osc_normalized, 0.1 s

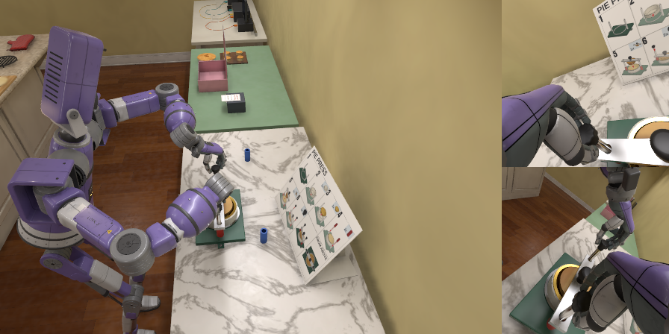R 494 -108 1030, 0 0 -100, -3 100 0, 32, tips 15 23 124, 21 71 125, 4 70 125, -13 72 121. L 496 101 1029, 0 -1 -100, -88 -48 0, 33, tips 15 -22 124, 21 -71 126, 4 -70 125, -13 -71 122. Base. Camera 534 -916 1920, 8 75 -66, 99 -11 -1

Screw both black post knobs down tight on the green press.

[0.002, 0.002, 0.000, 0.002, 0.001, 0.004, 0.41, 0.000, 0.008, 0.000, 0.000, 0.015, 0.001, 0.006, 0.011, 0.000, 0.000, -0.012, 0.000, 0.001, -0.003, -0.002, 0.000, 0.000, 0.000, 0.43, 0.000, -0.012, 0.000, 0.000, 0.000, 0.000, -0.006, -0.014, 0.001, 0.000, 0.007, 0.000, 0.000, 0.000, 0.000]
